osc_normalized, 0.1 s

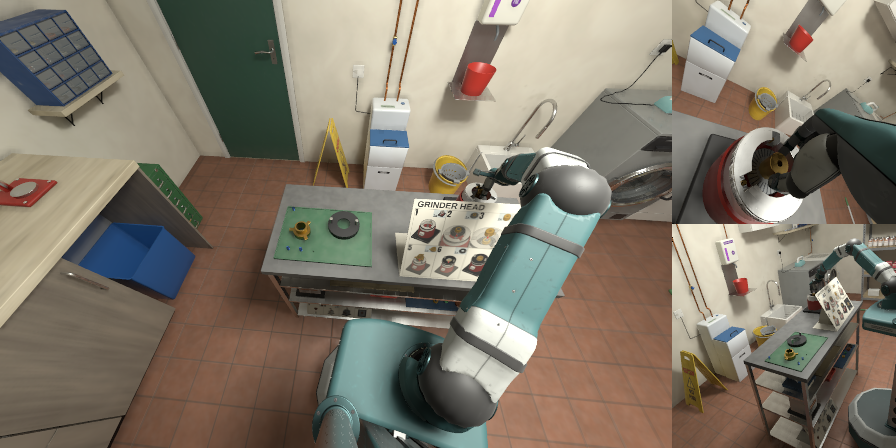R 739 -193 153, 0 0 -100, 96 -29 0, 14, tips 10 27 124, 15 67 125, 7 44 70. Base. Camera 9 191 796, 55 15 -82, 27 -96 0

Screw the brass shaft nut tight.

[0.000, 0.000, 0.000, 0.000, 0.000, 0.000, 0.60, -0.017, 0.000, 0.000, 0.016, 0.004, 0.001, 0.000, 0.000, 0.000, 0.000, 0.000, 0.000]
